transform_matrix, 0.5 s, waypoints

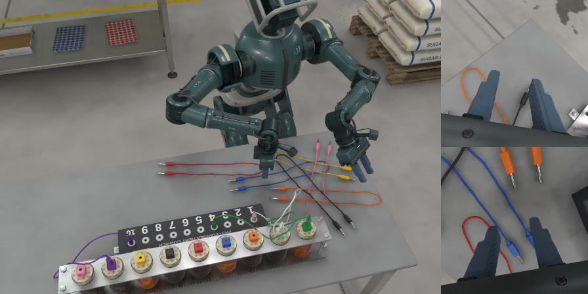R 437 -230 925, 1 0 -100, 86 -50 1, 36. L 648 15 1021, 62 28 -74, 41 -91 0, 36. Base. Camera 1150 -720 2050, -59 26 -76, 41 91 -1
right matrix: 0.502 0.865 0.011 0.437 0.865 -0.502 0.002 -0.230 0.007 0.008 -1.000 0.925; gripper: 0.036
left matrix: 0.671 0.409 0.619 0.648 0.300 -0.913 0.277 0.015 0.678 0.000 -0.735 1.021; gripper: 0.036
base: 0.000 0.000 0.000

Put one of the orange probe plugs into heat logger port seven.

right matrix: 0.502 0.865 0.011 0.437 0.865 -0.502 0.003 -0.230 0.008 0.008 -1.000 0.925
left matrix: 0.736 0.661 0.145 0.589 0.648 -0.750 0.132 -0.032 0.196 -0.003 -0.981 0.977
